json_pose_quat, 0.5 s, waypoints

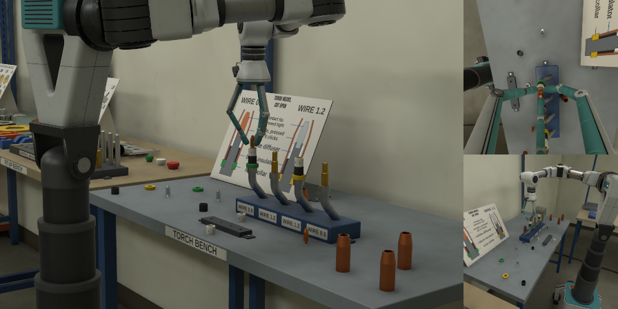R 520 -62 194, 0 0 -100, 72 -69 0, 18, tips 0 -15 199, 14 8 200, -14 8 199. Base. Camera -884 -1366 482, 70 69 -17, 70 -71 1
{"arm": {"position": [0.520, -0.062, 0.194], "rotation": [0.000, 0.919, 0.394, -0.001], "gripper": 0.018, "thumb": [0.000, -0.015, 0.199], "index": [0.014, 0.008, 0.200], "middle": [-0.014, 0.008, 0.199]}, "base": [0.000, 0.000, 0.000]}

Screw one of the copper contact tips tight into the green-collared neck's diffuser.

{"arm": {"position": [0.520, -0.062, 0.193], "rotation": [0.000, 0.552, 0.834, 0.000], "gripper": 0.008, "thumb": [0.000, -0.010, 0.199], "index": [0.007, 0.004, 0.200], "middle": [-0.010, 0.006, 0.199]}}
